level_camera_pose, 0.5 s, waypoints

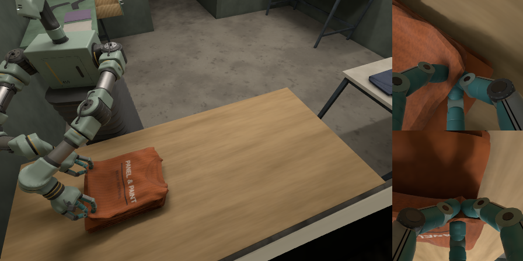R -508 771 381, 38 92 7, 10 -11 99, 4, tips 0 -5 147, 7 8 146, -12 7 142. L -440 771 192, 37 90 -23, -13 -19 -97, 2, tips 0 3 146, 15 -10 145, -5 -5 148. Base. Camera 893, -2 79 61, 100 2 0
R373693345538592507510489599004t500500500i500500500m500500500 L390693298537590477487481403002t500500500i500500500m500500500 B500500500

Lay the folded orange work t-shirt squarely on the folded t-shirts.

R371694344538592506511489599030t500530477i467477468m526486481 L388694297537590476486480403039t500472478i468520474m536524463
